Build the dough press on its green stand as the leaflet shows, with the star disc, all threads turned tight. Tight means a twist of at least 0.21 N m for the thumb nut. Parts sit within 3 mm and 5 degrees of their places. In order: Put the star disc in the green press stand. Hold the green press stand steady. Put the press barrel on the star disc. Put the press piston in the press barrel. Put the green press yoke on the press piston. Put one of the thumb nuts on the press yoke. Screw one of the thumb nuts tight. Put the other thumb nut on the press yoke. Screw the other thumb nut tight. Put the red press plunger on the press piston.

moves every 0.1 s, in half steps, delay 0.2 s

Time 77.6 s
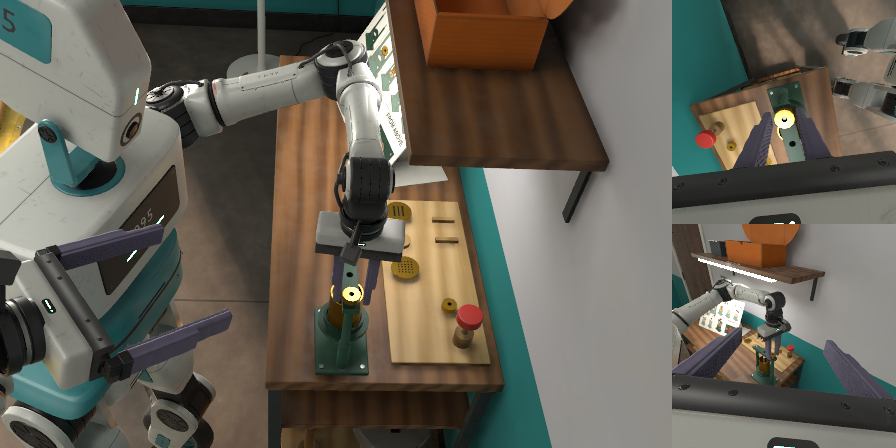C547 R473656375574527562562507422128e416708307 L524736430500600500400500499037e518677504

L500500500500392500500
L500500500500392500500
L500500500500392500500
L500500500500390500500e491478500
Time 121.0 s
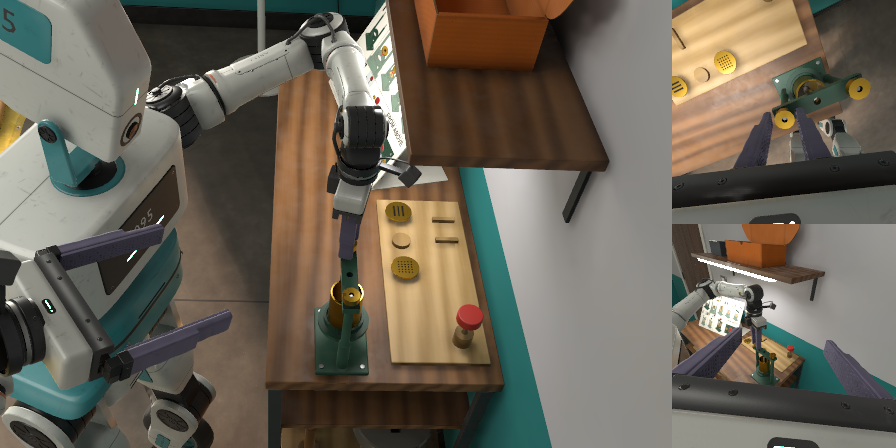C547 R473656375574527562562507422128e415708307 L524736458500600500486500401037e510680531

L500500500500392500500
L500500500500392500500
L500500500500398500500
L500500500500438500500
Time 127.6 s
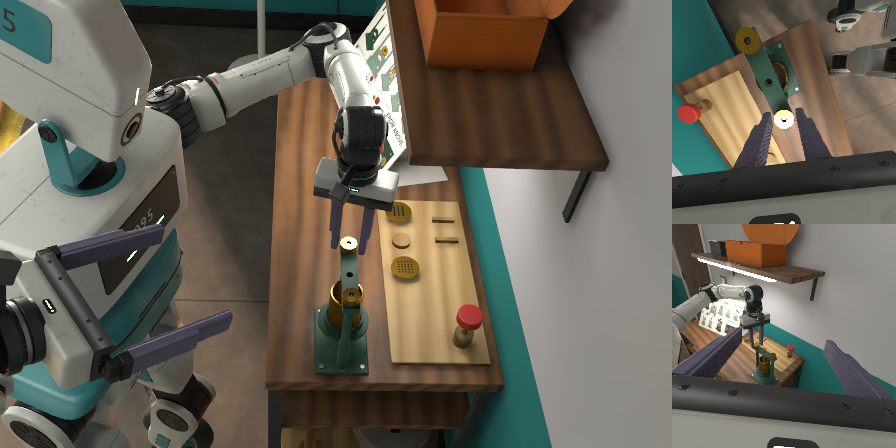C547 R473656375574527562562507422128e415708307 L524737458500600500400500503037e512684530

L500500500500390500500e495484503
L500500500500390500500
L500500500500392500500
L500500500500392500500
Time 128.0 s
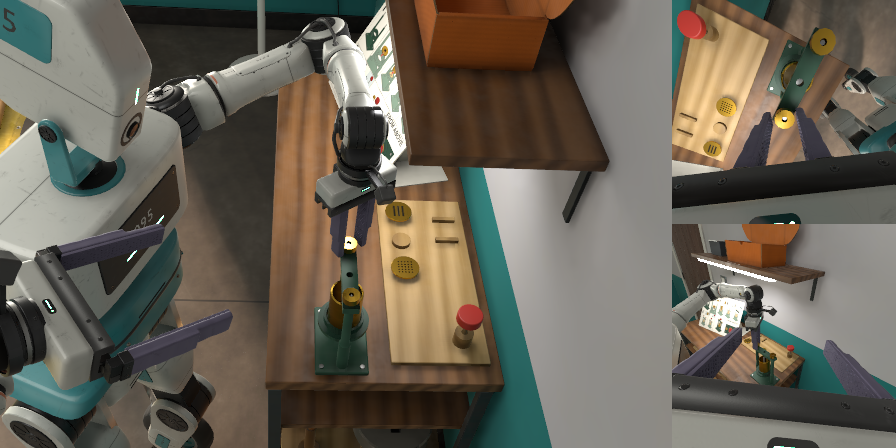C547 R473656375574527562562507422128e415708307 L524737458500600500431500427037e511682531

L500500500500392500500
L499500498500392500500e496486500
L499500498500392500500
L500498500500392500500
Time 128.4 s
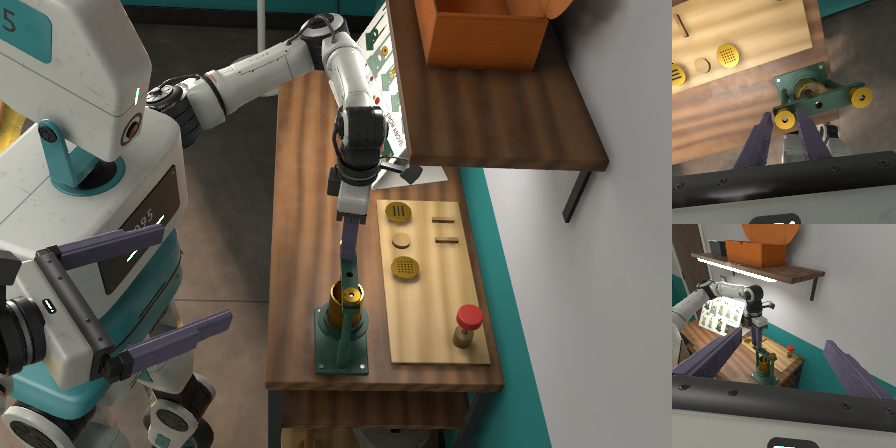C547 R473656375574527562562507422128e415708307 L523737457500600500508500400037e510680531

L501500502500392500500
L503500501500390500500e495486503
L500500500500398500500
L499500498500438500500
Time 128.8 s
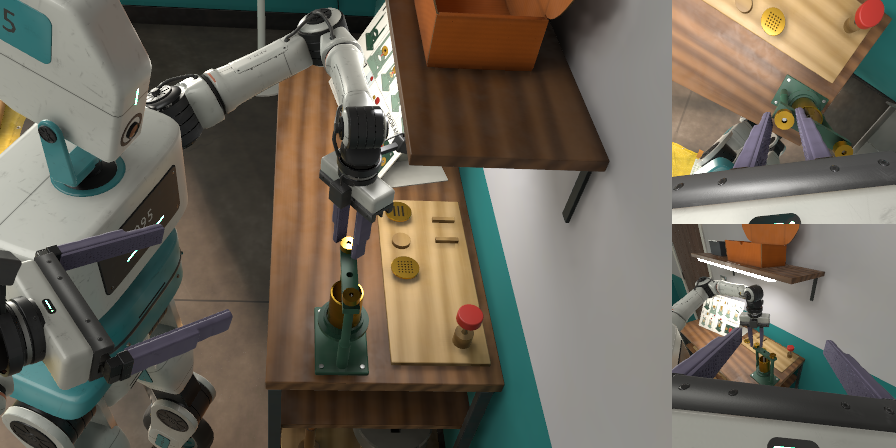C547 R473656375574527562562507422128e415708307 L524737458500600500579500439037e509677531

hold
L500500500
L500500500500500500463
hold
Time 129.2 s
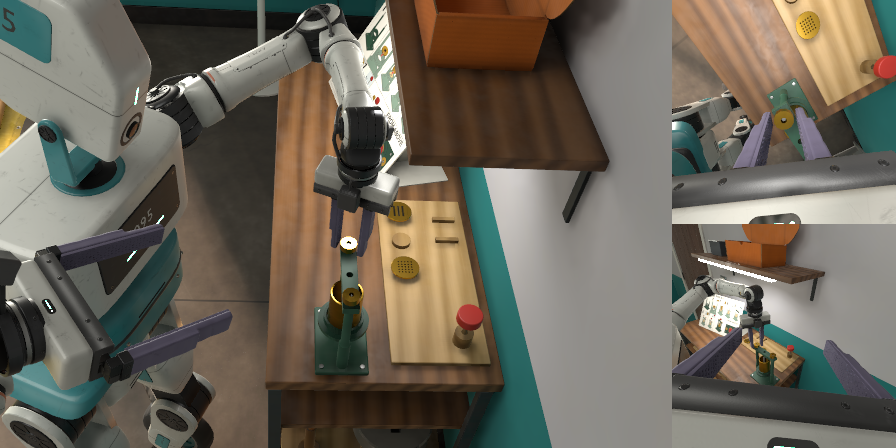C547 R473656375574527562562507422128e415708307 L524737457500600500593500463037e509677531

hold
hold
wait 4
L500500500500506500500
L500500500500542500500
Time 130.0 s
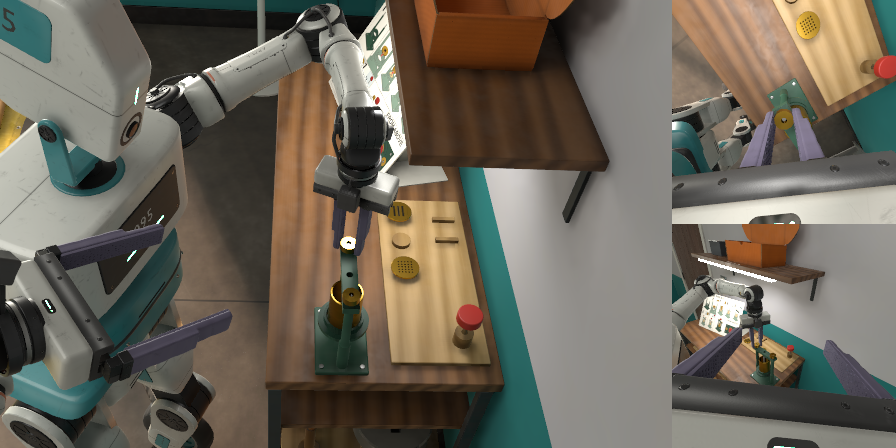C547 R473656375574527562562507422128e415708307 L524737457500600500593500463027e509677531

L500500500500582500500
L500500500500598500500e501506502
L500500500500598500500
L500500500500598500500
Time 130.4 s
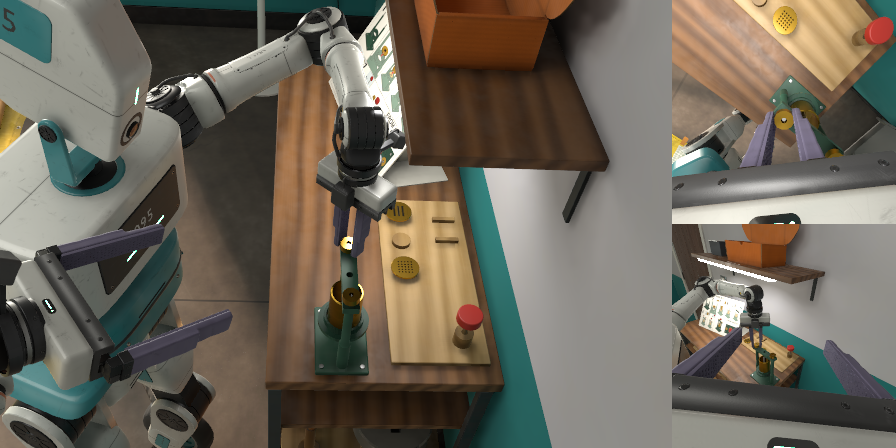C547 R473656375574527562562507422128e415708307 L524737457500600500570500428027e510678531

L500500500500600500500
L501500502500600500500
L499500503500600500500e501506502
L499500503500600500500
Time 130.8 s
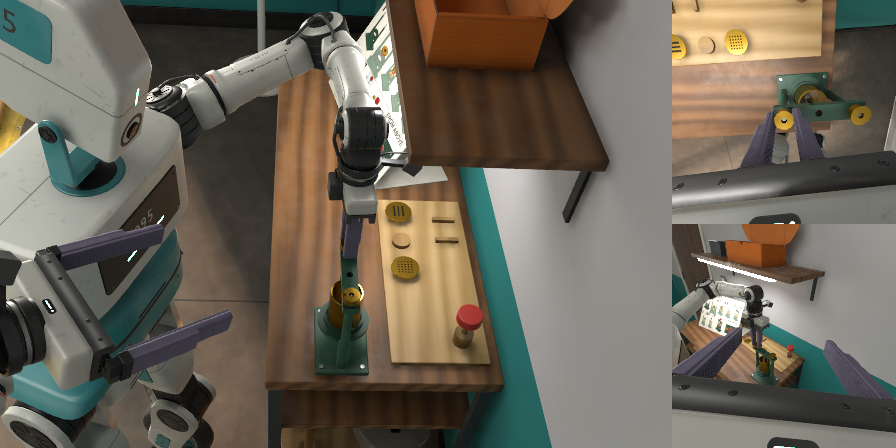C547 R473656375574527562562507422128e415708307 L524737457500600500501500400027e510680531

L499500503500600500500
L499500503500600500500
L499500503500600500500
L499500503500600500500e501504502
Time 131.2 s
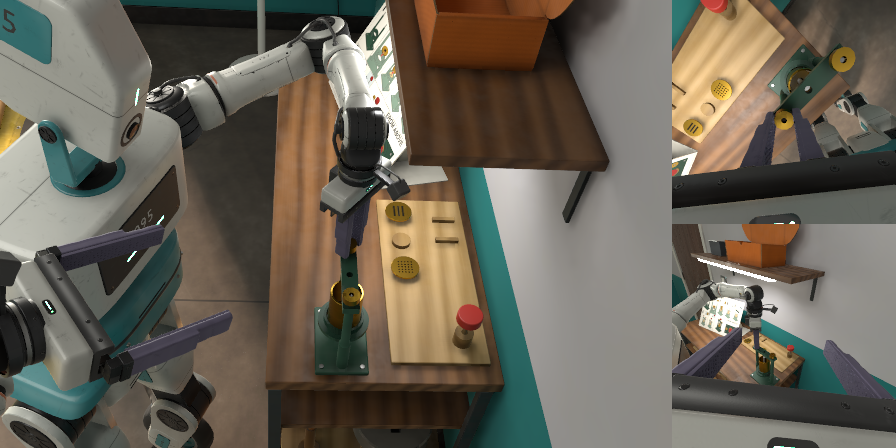C547 R473657375574527562562507422128e415708307 L524737457500600500431500428027e511682530

L501500502500600500500
L501500502500600500500
L501500502500600500500
L502500504500600500500
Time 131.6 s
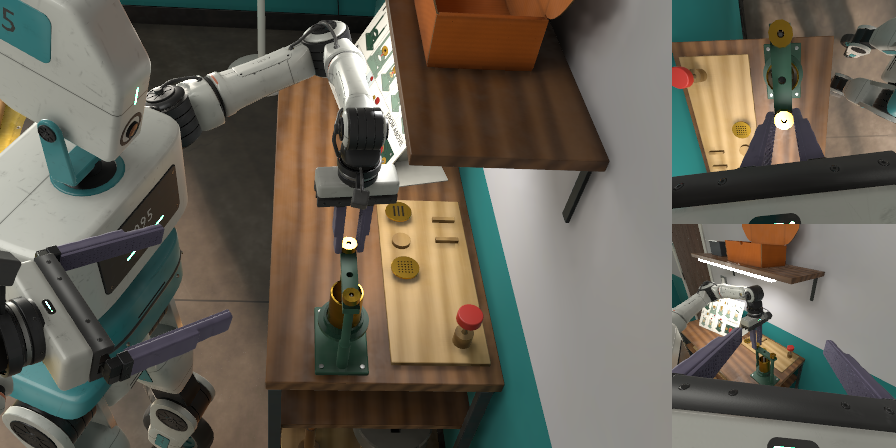C547 R473656375574527562562507422128e415708307 L523737457500600500400500506027e512685530

L502500504500600500500e499504503
L502500504500598500500
L502500504500598500500
L502500504500600500500
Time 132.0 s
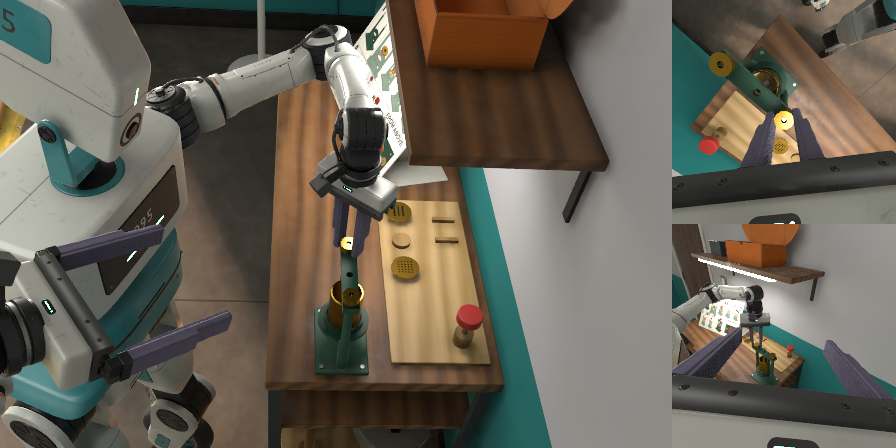C547 R473657375574527562562507422128e415708307 L523737457500600500432500574027e512686530

L501500502500600500500
L501500502500600500500e501504502
L501500502500596500500
L501500502500578500500
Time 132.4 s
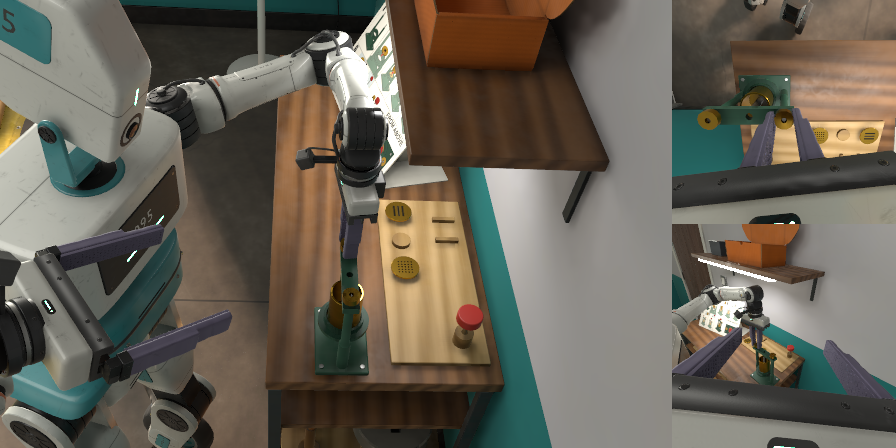C547 R473656375574527562562507422128e415708307 L523737457500600500503500600027e513688529

L503500501500562500500
L503500501500554500500
L503500501499548498500
L501500502499530498500
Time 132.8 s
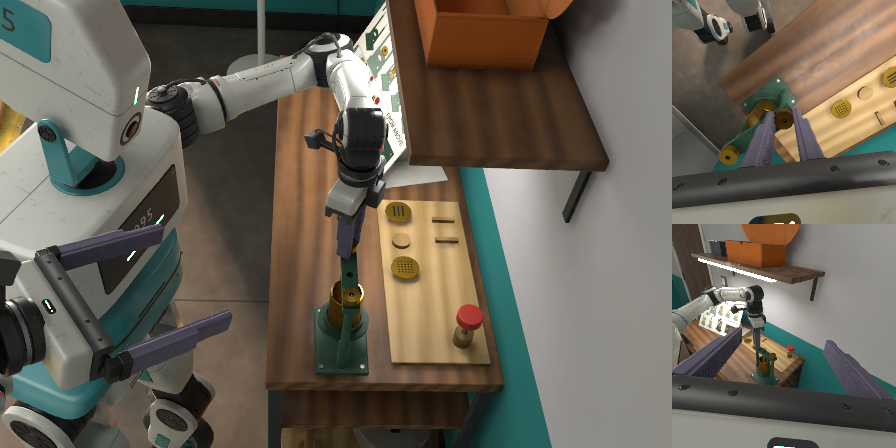C547 R473656375574527562562507422128e415708307 L523737457500600500548500588027e513690529

L501500502500512500500
hold
hold
L501500502500502500514
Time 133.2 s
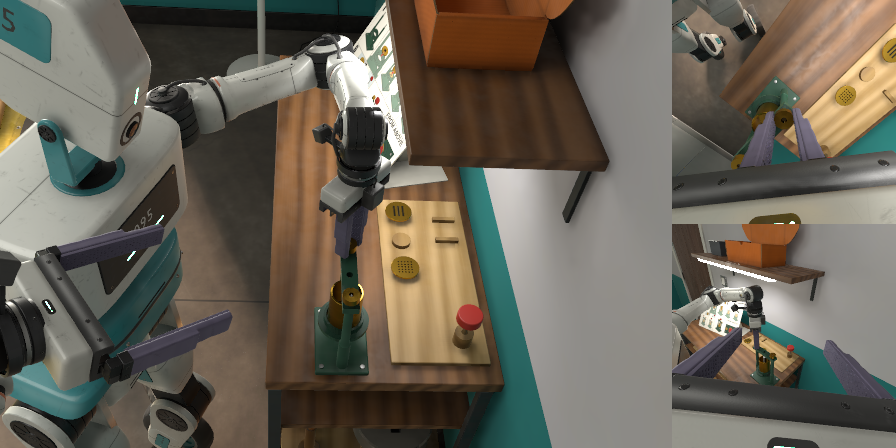C547 R473657375574527562562507422128e415708307 L523737457500600500562500578027e513690529

hold
hold
hold
hold
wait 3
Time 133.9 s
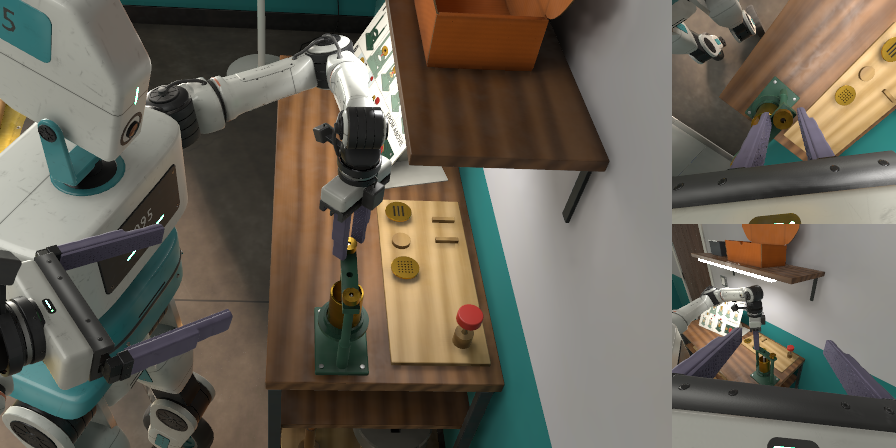C547 R473656375574527562562507422128e415708307 L524737458500600500563500578041e513690529

L500500500500454500500
L500500500500408500500e496486502
L500500500500392500500
L500500500500390500500
L500500500500392500500
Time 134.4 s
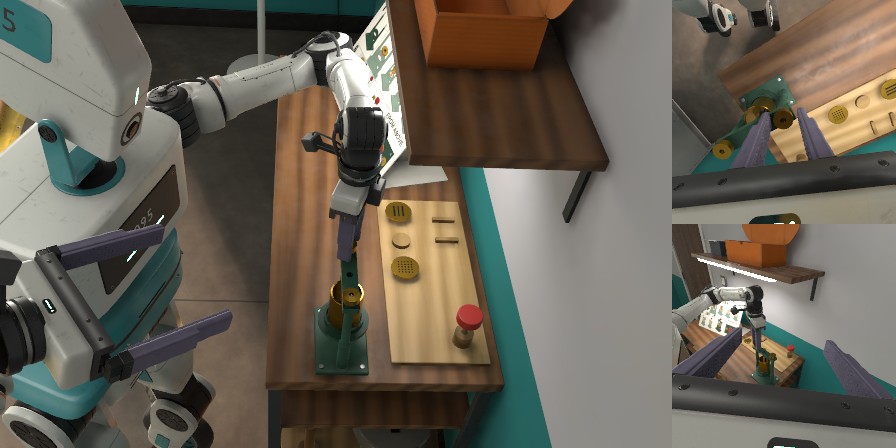C547 R473657375574527562562507422128e415708307 L524737458500600500523500597041e513689529

L500500500500392500500e496488502
L499500498498392501500
L500496500498398501500
L496480502498434501500
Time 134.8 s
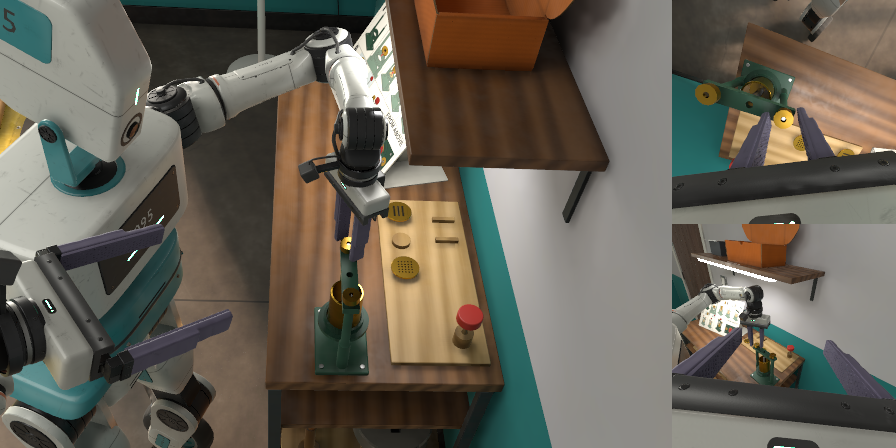C547 R473657375574527562562507422128e415708307 L524737457500600500443500582041e512687530

L491466500496472500500
L486468498488482499500
L480478501481476498500
L485484506479472498500
